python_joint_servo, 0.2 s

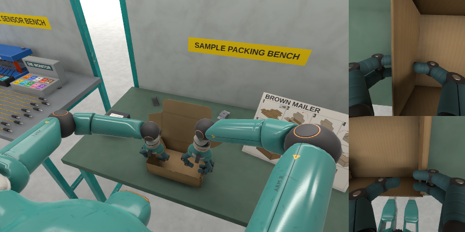R joints 104 47 -105 97 -80 56 -24, 468 -96 76, 1 8 -100, 1 -100 -8, 21, tips 0 -20 129, 12 18 131, -12 18 131. L joints 77 40 -76 95 -118 80 -16, 494 99 28, 21 7 -97, 0 -100 -7, 23, tips 0 19 126, 12 -21 127, -12 -21 127. Torso joints 473. Base. Camera 14 -173 752, 71 26 -65, 34 -94 -1
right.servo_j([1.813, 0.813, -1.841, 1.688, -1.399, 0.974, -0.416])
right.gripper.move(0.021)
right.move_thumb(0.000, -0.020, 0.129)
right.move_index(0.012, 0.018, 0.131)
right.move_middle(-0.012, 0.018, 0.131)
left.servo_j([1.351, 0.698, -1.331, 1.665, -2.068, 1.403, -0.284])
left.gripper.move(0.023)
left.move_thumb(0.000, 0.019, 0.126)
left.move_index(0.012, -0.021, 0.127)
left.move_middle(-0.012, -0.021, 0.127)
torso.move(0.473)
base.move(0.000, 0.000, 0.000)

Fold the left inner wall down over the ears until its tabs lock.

right.servo_j([1.791, 0.817, -1.848, 1.691, -1.417, 0.941, -0.414])
right.gripper.move(0.024)
right.move_index(0.012, 0.021, 0.133)
right.move_middle(-0.012, 0.023, 0.137)
left.servo_j([1.317, 0.737, -1.340, 1.746, -2.158, 1.352, -0.228])
left.gripper.move(0.003)
left.move_thumb(0.000, 0.009, 0.123)
left.move_index(0.012, -0.009, 0.124)
left.move_middle(-0.012, -0.011, 0.124)
torso.move(0.472)
